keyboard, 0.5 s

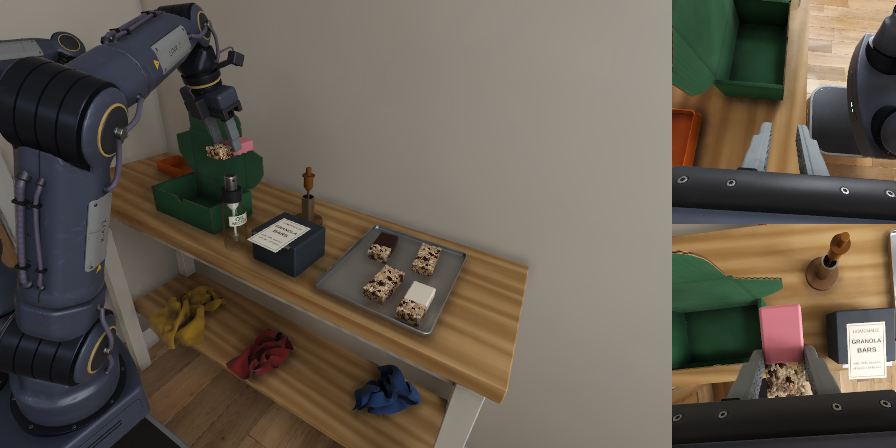R -221 228 733, 16 95 26, 85 0 -53, 42. L -549 273 889, 49 82 -29, -51 0 -86, 26. Base. Camera 460, 3 49 87, 100 -6 0

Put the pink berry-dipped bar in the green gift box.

R> a82 f44 w67 x2
